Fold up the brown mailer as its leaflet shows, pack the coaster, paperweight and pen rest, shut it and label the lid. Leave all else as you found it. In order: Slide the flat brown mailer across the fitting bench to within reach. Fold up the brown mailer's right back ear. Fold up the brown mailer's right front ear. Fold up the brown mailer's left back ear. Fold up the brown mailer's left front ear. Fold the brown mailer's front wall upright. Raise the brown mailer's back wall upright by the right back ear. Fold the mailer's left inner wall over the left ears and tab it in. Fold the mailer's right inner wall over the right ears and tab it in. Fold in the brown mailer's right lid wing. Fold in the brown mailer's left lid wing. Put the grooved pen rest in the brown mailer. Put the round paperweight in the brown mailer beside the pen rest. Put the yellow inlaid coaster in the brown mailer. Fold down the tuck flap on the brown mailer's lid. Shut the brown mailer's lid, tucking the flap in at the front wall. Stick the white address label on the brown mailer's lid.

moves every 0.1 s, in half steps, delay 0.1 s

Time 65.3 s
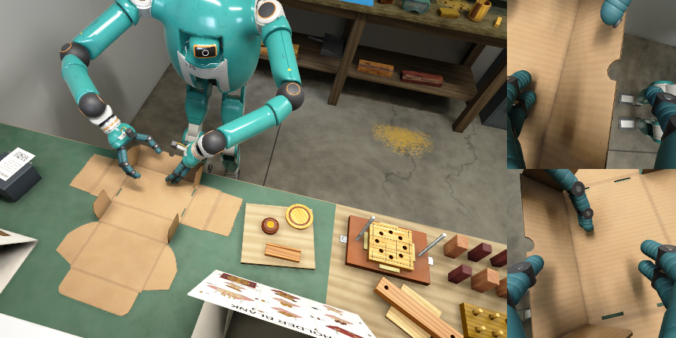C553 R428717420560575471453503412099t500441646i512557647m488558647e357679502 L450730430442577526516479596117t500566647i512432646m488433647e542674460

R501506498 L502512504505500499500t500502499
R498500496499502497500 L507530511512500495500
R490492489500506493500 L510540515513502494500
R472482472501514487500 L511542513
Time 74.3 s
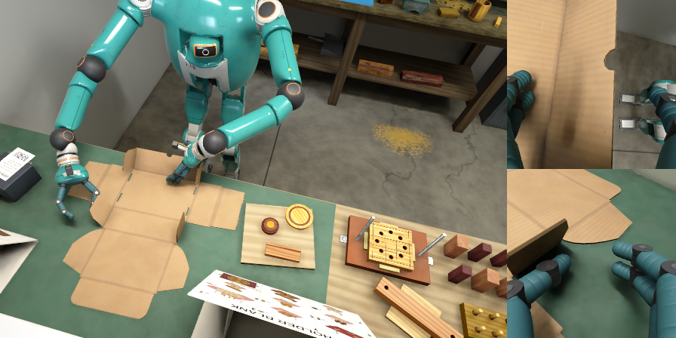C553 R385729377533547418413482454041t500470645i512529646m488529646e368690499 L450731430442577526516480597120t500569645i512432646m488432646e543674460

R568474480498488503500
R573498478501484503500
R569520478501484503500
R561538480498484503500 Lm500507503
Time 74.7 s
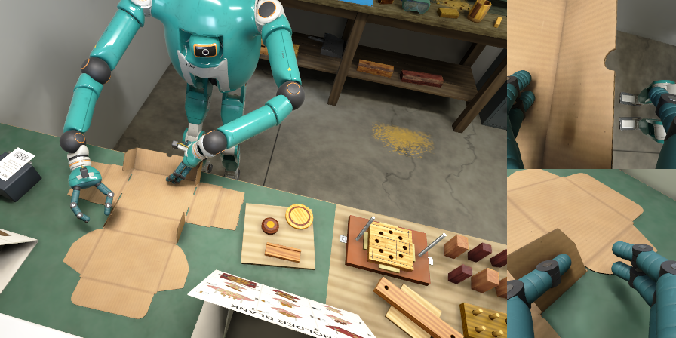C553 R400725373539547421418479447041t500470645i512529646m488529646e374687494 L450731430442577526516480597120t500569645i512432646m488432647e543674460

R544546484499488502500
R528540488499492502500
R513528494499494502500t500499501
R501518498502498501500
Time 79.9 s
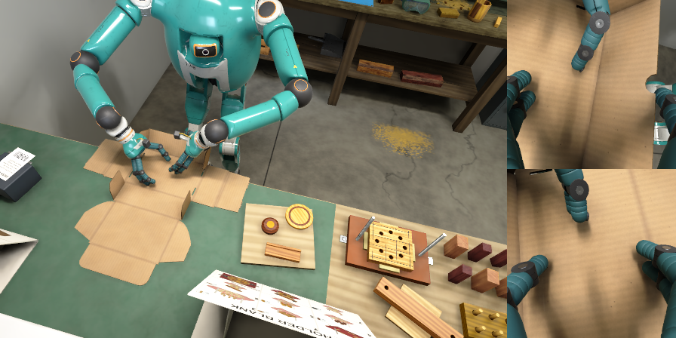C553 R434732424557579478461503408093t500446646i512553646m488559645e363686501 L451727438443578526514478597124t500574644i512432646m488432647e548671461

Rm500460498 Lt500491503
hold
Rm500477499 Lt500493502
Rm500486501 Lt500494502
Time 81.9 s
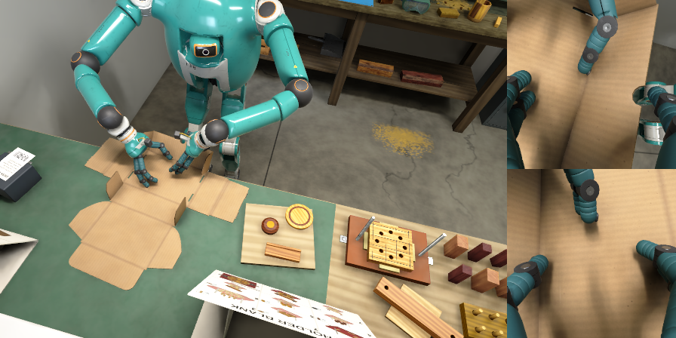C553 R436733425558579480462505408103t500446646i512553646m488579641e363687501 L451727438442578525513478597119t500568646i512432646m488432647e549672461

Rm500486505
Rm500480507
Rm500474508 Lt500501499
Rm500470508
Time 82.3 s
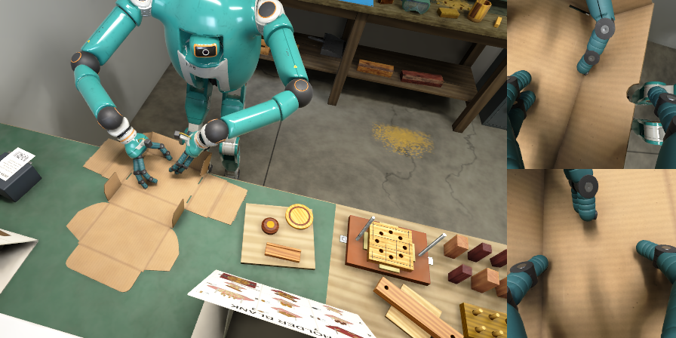C553 R435733425557579480462504408104t500446646i512553646m488580640e363687501 L451727438442578525513478597119t500568646i512432646m488432647e549671461

Rm500465508
Rm500462508
Rm500457507
Rm500455505
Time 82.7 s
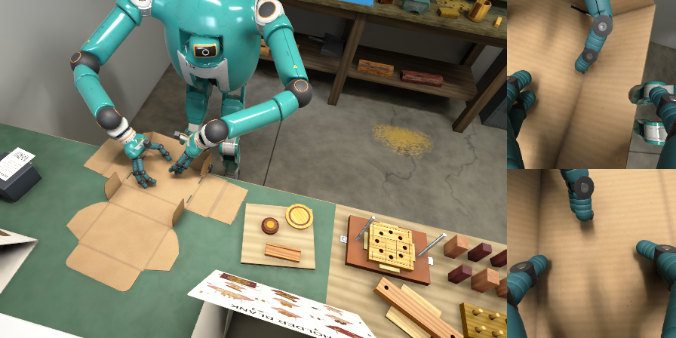C553 R435733424557579479461503408101t500445646i512553646m488574642e363687501 L451727438442578525513478597120t500569645i512432646m488432647e549671461

Rm500456503
Rm500459501
Rm500462500 Lt500498501
Rm500466500
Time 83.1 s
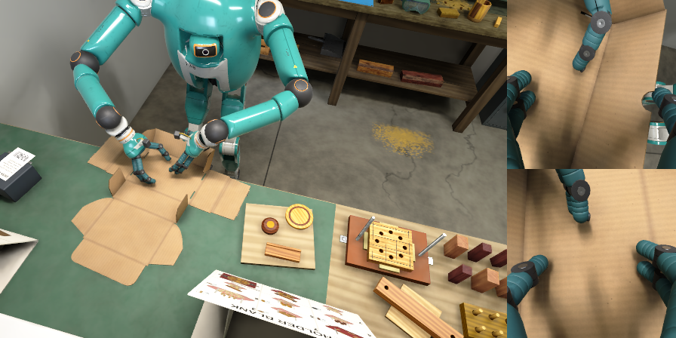C553 R435732424557579478461503408090t500446646i512553646m488553645e363686501 L451727438442578526513478597123t500572644i512432646m488432647e549671461

Lt500496502
Rm500480501 Lt500495502
Rm500484502 Lt500493502
R503536518m500486503 L498494496t500492502
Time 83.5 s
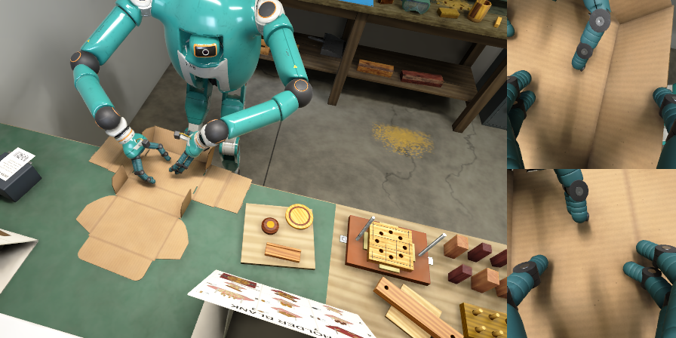C553 R434732424558579479461505408084t500446646i512553646m488541645e363686501 L451727438443578526514478597124t500573644i512432646m488432647e549671461

R503532518m500489503 L498486496t500492503
R503526515m500490503 L501480498t500493502
R504520514513502498500m500493502 L504476505t500495502
R506512510501514503500m500495502 L509484519497500501500t500498500
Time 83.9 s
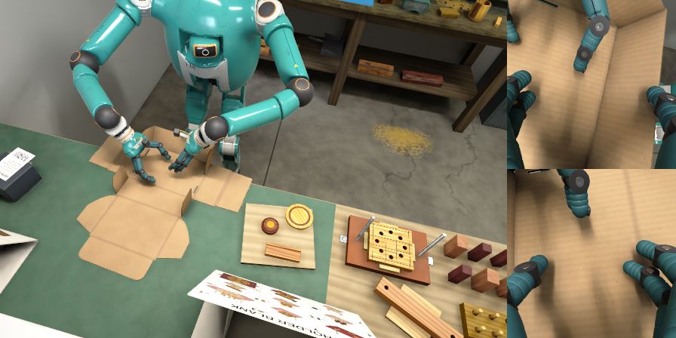C553 R435731425558579481461506408083t500446646i512553646m488540648e363686501 L451724438442578525513478597117t500566646i512432646m488432647e549670460

R508506507486526504500m500501501 L515496534492502502500t500503499
R507502504487522502500m500505501e480500518 L519504539492502502500
Rm500508500 L519504539492502502500t500504499
Rm500512498 L514504531495502501500
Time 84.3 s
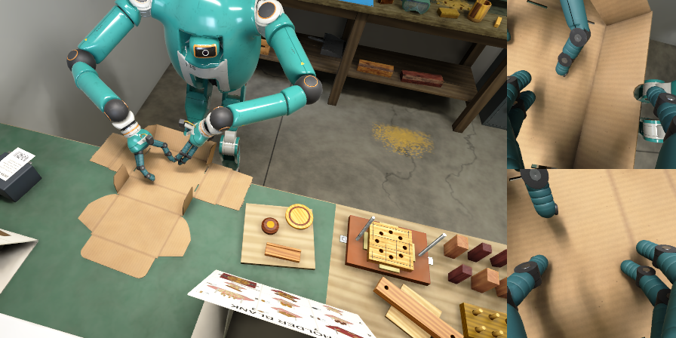C553 R436731425552579466448497414084t500446646i512553646m488540649e359686504 L455722445442578522514484598118t500568646i512432646m488432647e556668462

Rm500511498 L511506525497502501500
Rm500508498 L505506515
L501504505500500500500
hold
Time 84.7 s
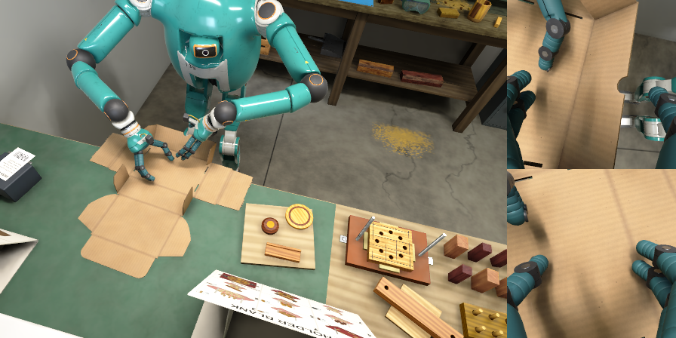C553 R436731425552579467448498414089t500446646i512553646m488552647e359686504 L456722450441579520515487598120t500569646i512432646m488432647e560668464

hold
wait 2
R501502503
R501502505
L501504503
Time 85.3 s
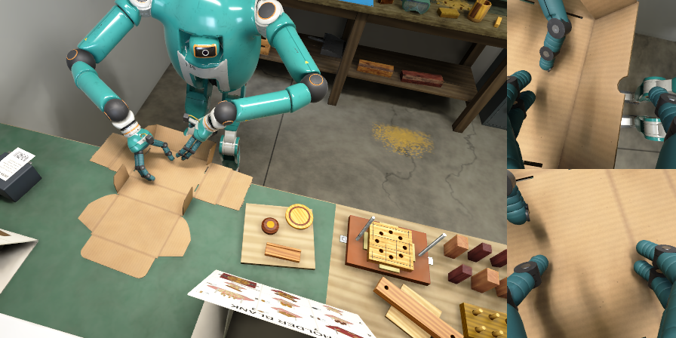C553 R436731426552579467448499414090t500446646i512553646m488553647e359686504 L457723449441579520515487598120t500569646i512432646m488432647e560668464

hold
L500502500
hold
R499506502
R500514504497500501500
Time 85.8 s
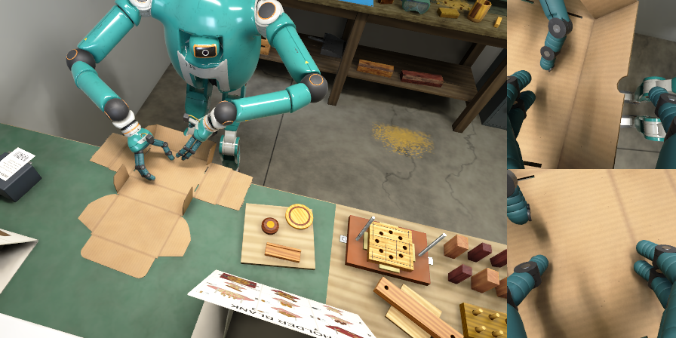C553 R436731426552579467448499414090t500446646i512553646m488553647e359686504 L457723450441579520515487598120t500569646i512432646m488432647e561668464

R500522507
R500528507495498501500
R498536508496496502500 L500504500
R495538504502492501500 L499510497500500500500
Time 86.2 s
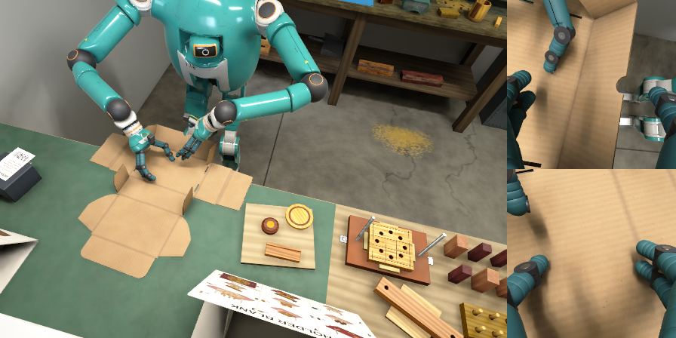C553 R436733427552577463449494414090t500446646i512553646m488554646e358688506 L457723450441579520515487598120t500569646i512432646m488432647e560668464

R490540501503488502500 L499518497
R488542500504486505500 L499522497497500501500
R487542499506484506500m500498501 L499522495
R488544500504486505500 L499518495
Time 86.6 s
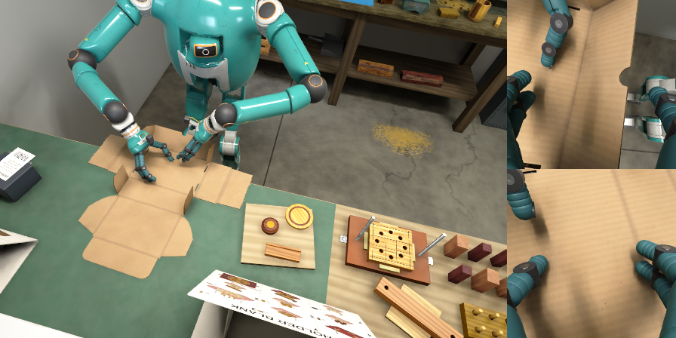C553 R436733426555576467455494411091t500445645i512553646m488554646e358688506 L457726450441579519515488598120t500569646i512432646m488432647e560670465

R490544501504488505500 L499514495
Rt500502500m500498502
hold
hold
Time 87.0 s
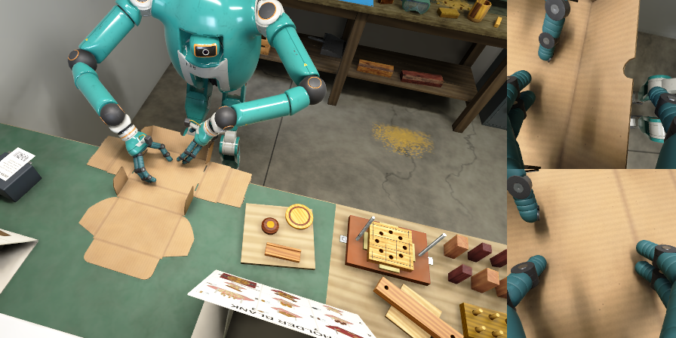C553 R435733425557576469459494409092t500444645i512553646m488554645e359687505 L457729450441579519516488598120t500569646i512432646m488432647e560671465

Rt500503501
hold
Rm500497503 L497498494
Rt500504501 L498496492
hold
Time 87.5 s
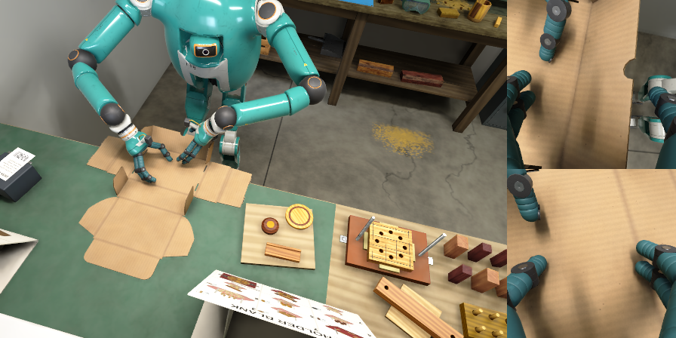C553 R435733425557576469459494409091t500445645i512553646m488554646e359687505 L456728450441579519516488598120t500569646i512432646m488432647e560671465

Rt500504501 L499500495
hold
hold
L500506484500506500500
Rm500496501 L499512469500512500500e482502492
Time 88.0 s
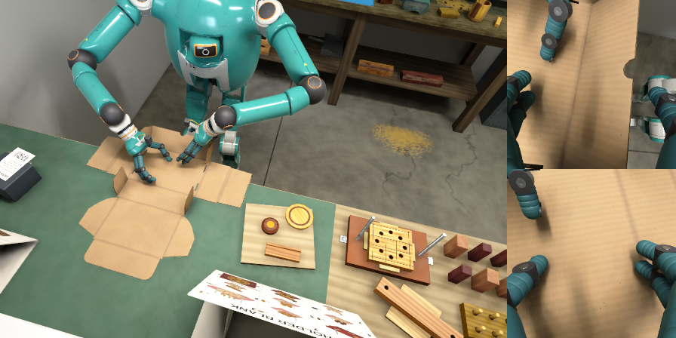C553 R435733425557576469460493409090t500446645i512553646m488554647e359687505 L456728449441579519515488598120t500569646i512432646m488432647e560671465

Rt500503501 L496508460505508499500
Rm500495501 L489498456511502497500
L487494455512500495500
L485498454512500495500
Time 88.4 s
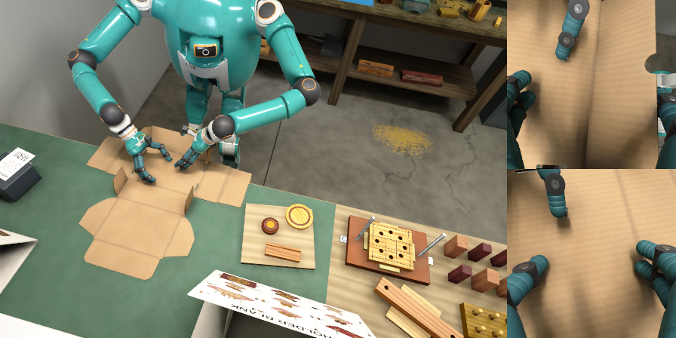C553 R435733425557576469460493409091t500446645i512553646m488554647e359687505 L456729443443578525521484596121t500570645i512432646m488432647e554672463

L485508459512500495500t500496501
L487520467511500497500t500494502
Rm500494501 L493530477508498498500t500493502
L498534487504498498500t500493503
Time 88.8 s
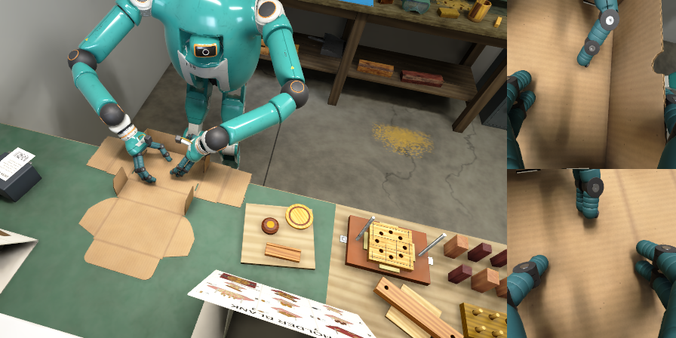C553 R435733425557576470460494409090t500446646i512553646m488554647e359687505 L453729436445577533521474594124t500573644i512432646m488432647e544673460

L500540496502500497500t500493503
L501546498505500496500m500495499
Rm500493502 Lt500495502m500493499
Rm500492502 Lm500491498
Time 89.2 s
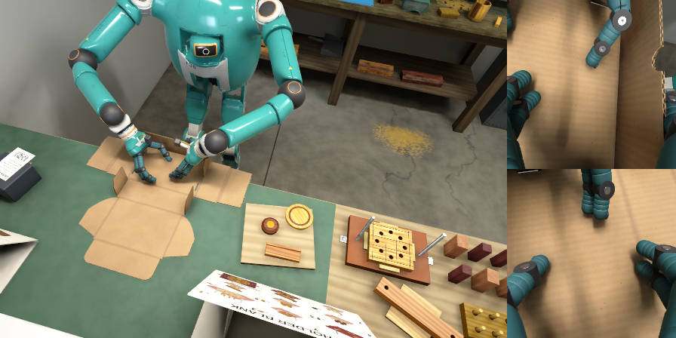C553 R435733425557576470460494409090t500447646i512553646m488555646e359687504 L452730434444577531520476595116t500569646i512432646m488438647e543674460

Lm500489498
Rm500491502 Lm500488498
Rt500501501m500490501 Lm500487498
L505540503t500498500m500486498
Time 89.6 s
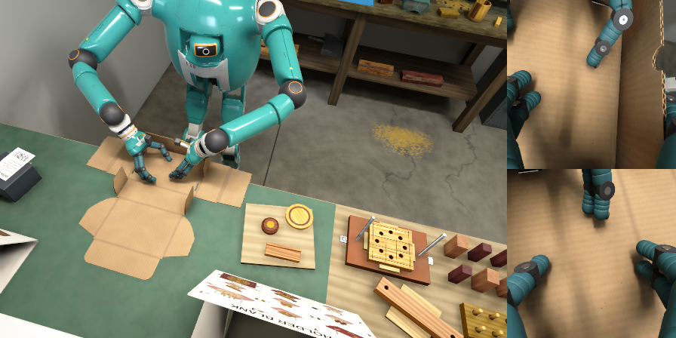C553 R435733426557576470460494409090t500447646i512553646m488555647e359687505 L452730434444577530520478595115t500567646i512432646m488438647e544674460

L506540506t500499500m500484497
Rm500489501 L506540506m500484497
Rt500501500 Lt500501500m500484496
hold
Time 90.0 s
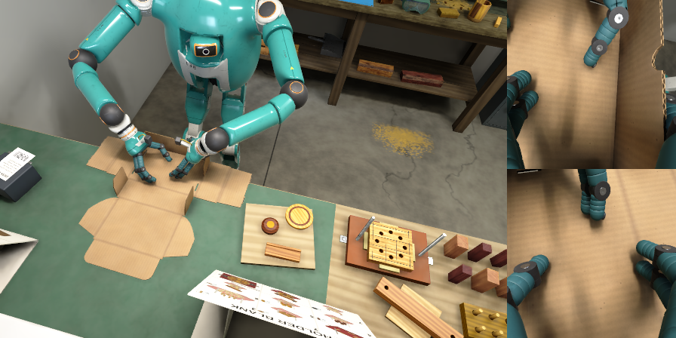C553 R435733425557576470460494409090t500446646i512553646m488555646e359687504 L453730435444577529520478596116t500567646i512432646m488435647e545674460

Rm500489501 Lm500485496
R492540505t500496501i500505500m500493502
R491520504t500490501i500510500m500500503 Lt500500499m500484495
R486494504t500488500m500502502 Lt500500499
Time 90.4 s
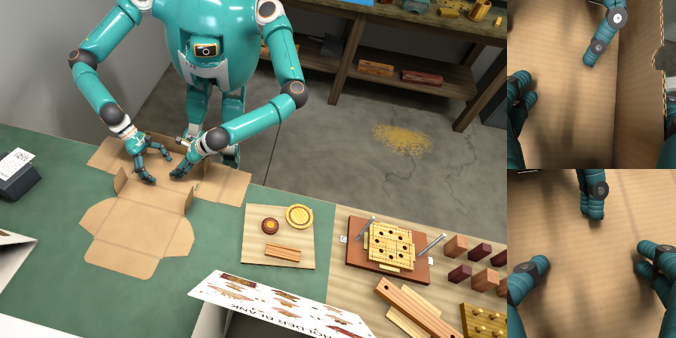C553 R435733425557576470460494409091t500446646i512555647m488555647e359687504 L453730435444577529520479596118t500569646i512432646m488434648e545674460

R481460496505504499500t500486499m500503502 Lt500499500m500483494
R480426483503512490500t500495499m500503500 Lt500500501
R475422476505520484500t500500499m500505499 Lm500493498
R466434466506524478500t500503500m500505498e483474506 Lm500501501
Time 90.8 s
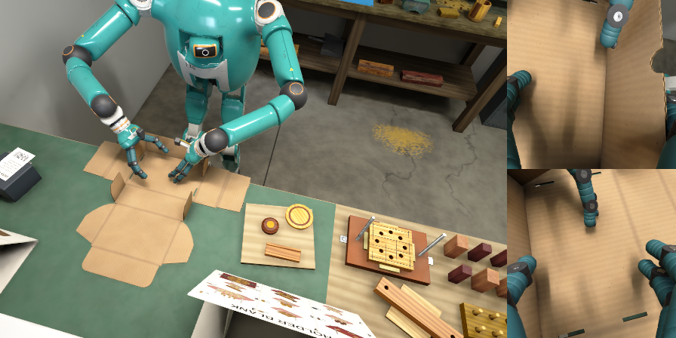C553 R430722424558575469455498411110t500433646i512562647m488558649e356683505 L452731434444577529521479595126t500569645i512432646m488417641e545674460

R452458455504524474500e487490511 Lm500507503
R440482448499524474500 Lt500496501i500503501m500513507
R435514448496520475500 Lt500490503i500507502m500519509
R439532446494514475500 Lt500484503i500512503m500524510
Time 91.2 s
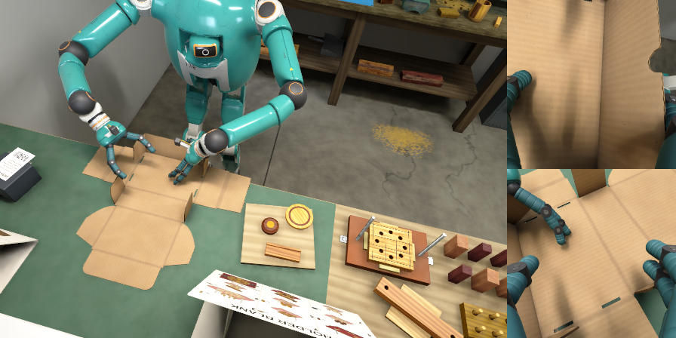C553 R419713414564564458440509421109t500436646i512562647m488563647e353681507 L452731434444577530521479595126t500569646i512433647m488415640e545674460

R458544452493506480500 Lt500482503i500514503m500527510
R481548461496498484500 L508534507t500485502
R505550473500494488500 Lt500491502i500505501
R521548480502492492500 Lt500498501i500500499m500523508
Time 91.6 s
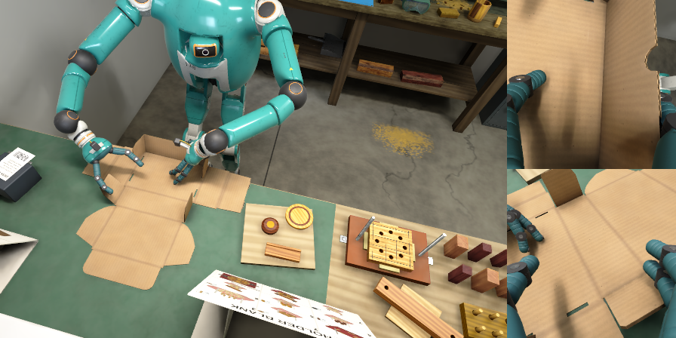C553 R412721405572553455440515422109t500436646i512562647m488563647e359689506 L452731434444577530521479595105t500554648i512446650m488417642e544674460

R524538486501492494500 Lt500503500i500496499m500520507
R518528492500494496500 Lt500506499i500493499m500518507
R508518495 Lt500507498i500493498m500516506
R502508497 Lt500506499i500494499m500515506
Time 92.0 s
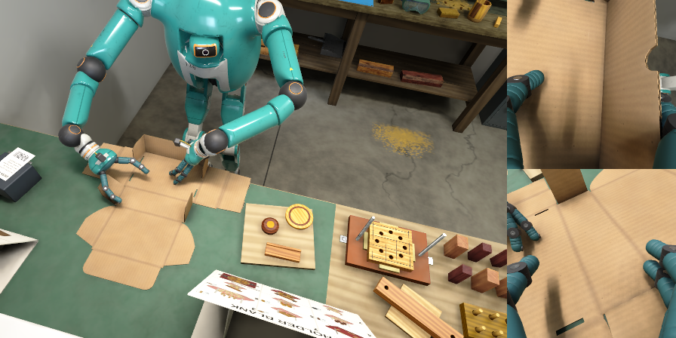C553 R417728403577550459445518419109t500436646i512562647m488563647e367692501 L452731434444578529521479596111t500558648i512442649m488417642e544674460

R499504497 Lt500505499i500495499m500514506
Lt500502499i500498499m500516506
Lt500501499i500499499
Lt500501499i500499499m500515506
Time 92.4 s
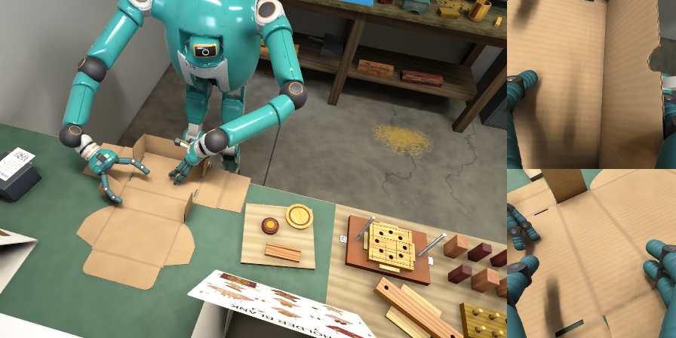C553 R417728403576550459445518419109t500436646i512562647m488563647e367692501 L452731434444578529521479596120t500564646i512438648m488417641e545674460

R499506497
R498506496
hold
Li500499500
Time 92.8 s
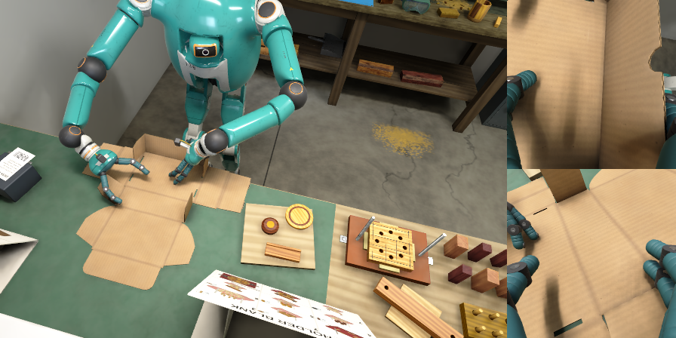C553 R417728403576550459445518419109t500436646i512562647m488563647e368692501 L452731434444577529521480596121t500565646i512437647m488417641e545674460

hold
hold
R496484495t500509500i500491500m500492500 L510524511
R489462491t500513500i500488500m500489500 L509516512
R476448493499502502500i500488500m500489500 L509516512t500501500m500515506
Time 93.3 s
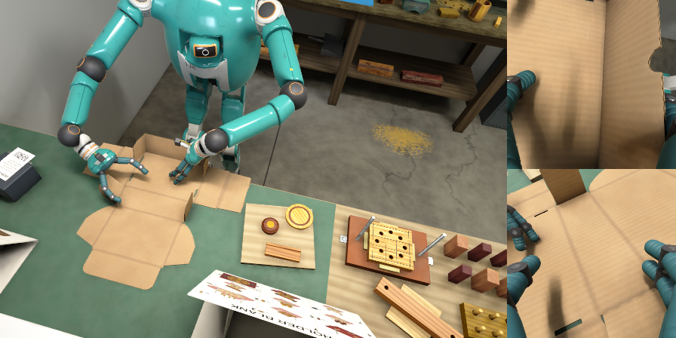C553 R416725402576550459445518419101t500440646i512558647m488559647e367691501 L452731434444578530521479595122t500565645i512436647m488416641e545674460

R463448499495506504500t500507500i500488500m500489500
R447462508489516510500t500504500i500488500m500489500 Lt500500501
R435480515484526516500t500504500i500489500m500489500e430494563 Lt500498501i500501500
R432486518481528517500t500506500i500495500m500495500 Lm500514506
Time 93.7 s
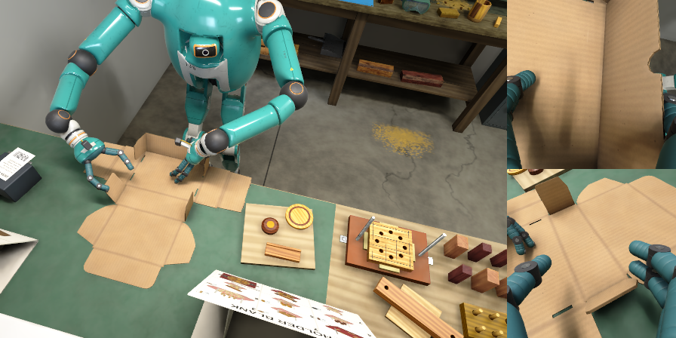C553 R406715402569551449437510423078t500450646i512544647m488546647e359688505 L453731435444577531521477595123t500567646i512436647m488417641e545674460

R433488516482526515500t500508500i500496500m500495500 L505520508m500515506
R445490511486520512500t500509500m500496500
R460494509489514510500t500499500i500496500
R478498506494508506500t500509499i500489499m500488499 Lt500499500m500514506
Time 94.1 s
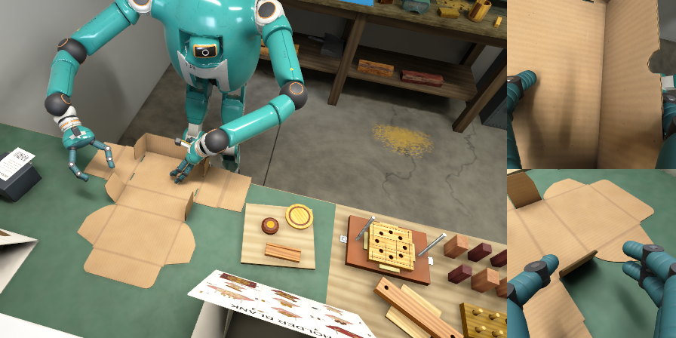C553 R392712405553551432424493436064t500458646i512539647m488540647e347685518 L453730435445577531521477595122t500566646i512437647m488417641e545674460

Rt500503500i500498500m500498500
Rt500513498i500493499m500493499 Li500499500
Rt500499500i500505500m500504500
Rm500504500
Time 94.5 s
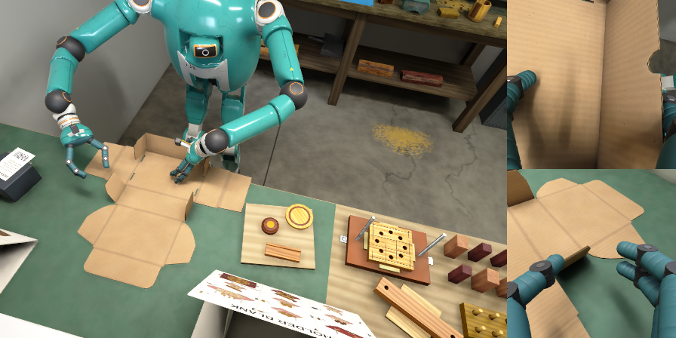C553 R391712406551550430422491437050t500465645i512533646m488533646e345685520 L453730435445577531521477595122t500566646i512436647m488418641e545674460

hold
hold
R501502498
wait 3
R488516500496510502500t500505500i500495500m500495500 L505522512t500493502i500505501m500518507
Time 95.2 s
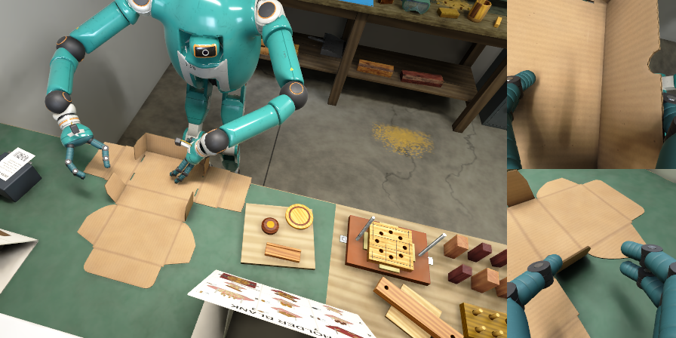C553 R391712406551550430423491437060t500461645i512538646m488538646e345685520 L453730435445577531521477595122t500566646i512436647m488418641e545674460

R480530502492520505500 L505524515t500483502i500513502m500526508
R484546500492524505500t500505500m500495500 Lt500473502i500521502m500534509
R490556494492524505500t500505500i500495500m500495500 Lt500474501i500519502m500536510
R500562488495520504500t500505500i500495500m500495500 Lt500484500i500511500m500532508
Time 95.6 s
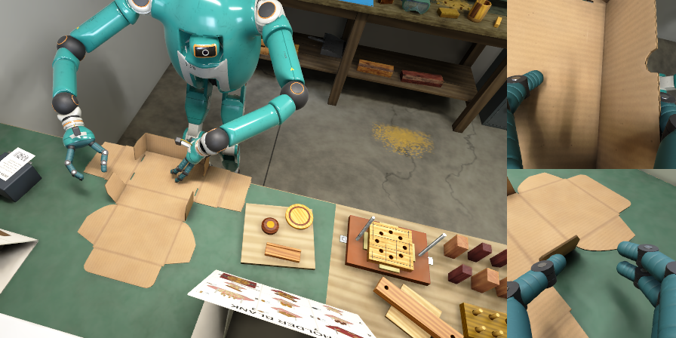C553 R387717406540548422416486448051t500465645i512534646m488534647e344687524 L453730435444577530520477595102t500553647i512447649m488421643e546674460

R505562487498518503500t500506499m500495499 Lt500497500i500502500m500524505
R504554489498514503500t500502500m500498500 Lt500505499i500495499m500518503
R503540490498510503500t500507498i500495499m500495499 Lt500506498i500494498m500516502
R501520494t500499500i500500501m500500501 Lt500506499i500494499m500514502
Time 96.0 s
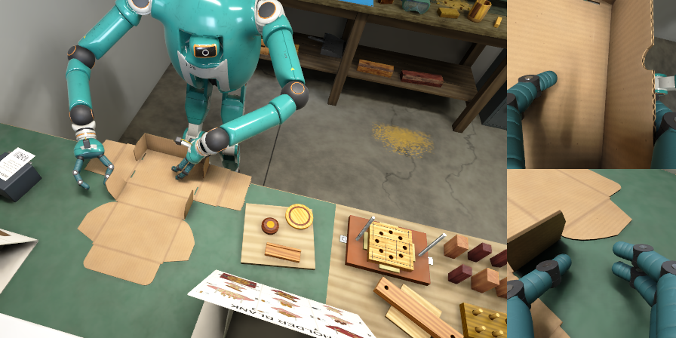C553 R388730404528547416410483460041t500471645i512529646m488529646e350697524 L453730435444577530520478595083t500544648i512456649m488431646e546674460

Ri500501501 Lt500503499i500497499m500514502
Lt500502499
Rm500501500 Lt500502499i500499499m500512502
R501500498 Lt500502499i500498499
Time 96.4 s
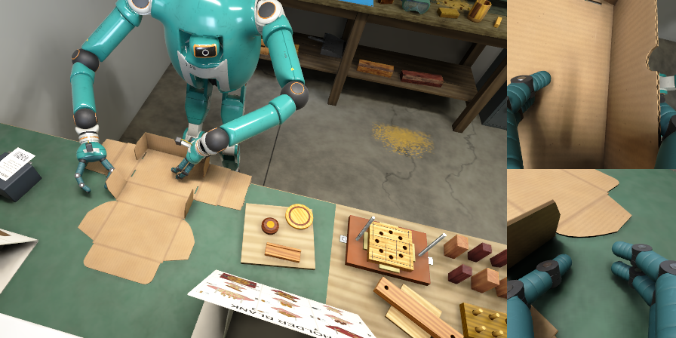C553 R388732403526547416409482462041t500470645i512529647m488529647e352700524 L453731435444577530520477595091t500550646i512451648m488433645e546674460

R513486498 Lt500502500m500510502
R527472497501496503500 Lt500502500i500498500
R542466492501492503500
R553470485499490502500
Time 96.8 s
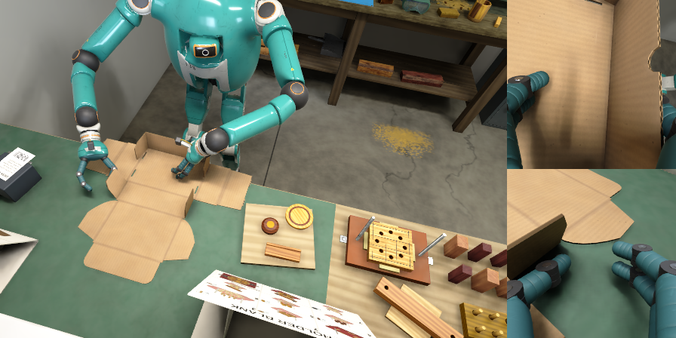C553 R391729403527547416410481461042t500470645i512529647m488529647e352699524 L453731435444577530520477595095t500553646i512449647m488433644e546674460

R562486481499488502500e518492469 Li500499500
R566502479498486503500t500500501e523494465
R559524479498486503500
R551542481501486503500
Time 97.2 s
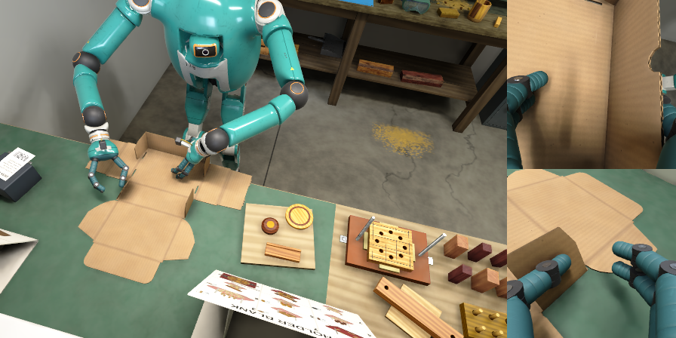C553 R404725400533547418414479453041t500470645i512529647m488529647e356698517 L453731435444577531520477595096t500554646i512448647m488433644e545674461

R536542486501490503500
R521536492499492502500
R509526496t500497501 Lm500509503
R500520500
